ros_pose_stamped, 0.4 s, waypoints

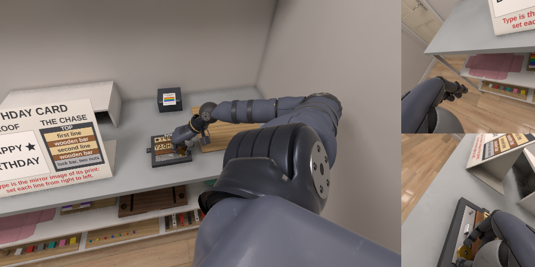R 377 -425 35, -1 1 -100, 86 52 0, 9, tips 16 31 124, 16 65 126, 7 44 64, -10 41 57, -22 41 52. L 611 228 99, 0 0 -100, -100 0 0, 96, tips 15 12 123, 21 -106 124, 4 -106 125, -13 -107 122, -28 -104 102. Base. Head -60 48. Camera 89 -67 656, 33 -58 -75, -87 -50 0
right_pose: {position: {x: 0.3766, y: -0.4251, z: 0.0352}, orientation: {x: -0.491, y: -0.871, z: 0.000, w: 0.005}}
right_gripper: {position: 0.0092}
right_thumb: {thumb_x: 0.0157, thumb_y: 0.0307, thumb_z: 0.1242}
right_index: {index_x: 0.0155, index_y: 0.0653, index_z: 0.1260}
right_middle: {middle_x: 0.0065, middle_y: 0.0444, middle_z: 0.0642}
right_ring: {ring_x: -0.0097, ring_y: 0.0415, ring_z: 0.0573}
right_little: {little_x: -0.0217, little_y: 0.0410, little_z: 0.0521}
left_pose: {position: {x: 0.6107, y: 0.2284, z: 0.0993}, orientation: {x: 0.707, y: -0.707, z: 0.000, w: 0.000}}
left_gripper: {position: 0.0960}
left_thumb: {thumb_x: 0.0150, thumb_y: 0.0120, thumb_z: 0.1231}
left_index: {index_x: 0.0211, index_y: -0.1056, index_z: 0.1242}
left_middle: {middle_x: 0.0040, middle_y: -0.1062, middle_z: 0.1253}
left_ring: {ring_x: -0.0126, ring_y: -0.1069, ring_z: 0.1215}
left_little: {little_x: -0.0282, little_y: -0.1044, little_z: 0.1022}
base: {forward: 0.0000, left: 0.0000, turn_left: 0.000}
head: {pan: -1.053, tilt: 0.842}

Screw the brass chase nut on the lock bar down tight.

right_pose: {position: {x: 0.3771, y: -0.4270, z: 0.0350}, orientation: {x: -0.755, y: -0.656, z: 0.002, w: 0.002}}
right_gripper: {position: 0.0000}
right_thumb: {thumb_x: 0.0157, thumb_y: 0.0355, thumb_z: 0.1231}
right_index: {index_x: 0.0163, index_y: 0.0560, index_z: 0.1235}
right_middle: {middle_x: 0.0065, middle_y: 0.0444, middle_z: 0.0632}
right_ring: {ring_x: -0.0107, ring_y: 0.0425, ring_z: 0.0563}
right_little: {little_x: -0.0213, little_y: 0.0408, little_z: 0.0522}
left_pose: {position: {x: 0.6109, y: 0.2275, z: 0.0993}, orientation: {x: 0.707, y: -0.707, z: 0.000, w: 0.000}}
head: {pan: -1.051, tilt: 0.842}
